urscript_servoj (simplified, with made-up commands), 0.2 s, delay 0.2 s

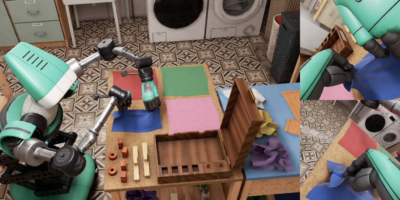R joints 129 24 -80 93 122 -72 -31, 484 79 86, 1 1 -100, -22 98 1, 0, tips 12 41 123, 21 49 125, 3 51 126, -12 47 122, -28 49 109. L joints 132 44 -87 88 114 -69 -36, 627 101 86, 17 4 -98, -21 98 0, 0, tips 16 -48 125, 23 -58 128, 5 -45 123, -12 -47 122, -28 -49 110. Torso joints 55. Base. Camera 852 -935 1171, -15 70 -70, 98 17 -4
right: servoj([2.2441, 0.4167, -1.3914, 1.6261, 2.1345, -1.2593, -0.5417])
right: rq_move(255)
right: set_thumb([0.012, 0.041, 0.123])
right: set_index([0.021, 0.049, 0.125])
right: set_middle([0.003, 0.051, 0.126])
right: set_ring([-0.012, 0.047, 0.122])
right: set_little([-0.028, 0.049, 0.109])
left: servoj([2.2996, 0.7761, -1.5130, 1.5414, 1.9968, -1.2073, -0.6253])
left: rq_move(255)
left: set_thumb([0.016, -0.048, 0.125])
left: set_index([0.023, -0.058, 0.128])
left: set_middle([0.005, -0.045, 0.123])
left: set_ring([-0.012, -0.047, 0.122])
left: set_little([-0.028, -0.049, 0.110])
set_torso([0.055])
set_base([0.000, 0.000, 0.0000])

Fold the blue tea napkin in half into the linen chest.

right: servoj([2.2998, 0.3896, -1.3581, 1.5555, 2.1812, -1.3231, -0.5387])
right: set_thumb([0.019, 0.071, 0.108])
right: set_index([0.019, 0.032, 0.117])
right: set_middle([0.005, 0.040, 0.121])
left: servoj([2.3533, 0.7316, -1.4876, 1.4619, 2.0288, -1.2807, -0.6269])
left: set_thumb([0.016, -0.063, 0.119])
left: set_index([0.021, -0.043, 0.122])
left: set_middle([0.005, -0.044, 0.123])
left: set_little([-0.028, -0.050, 0.109])
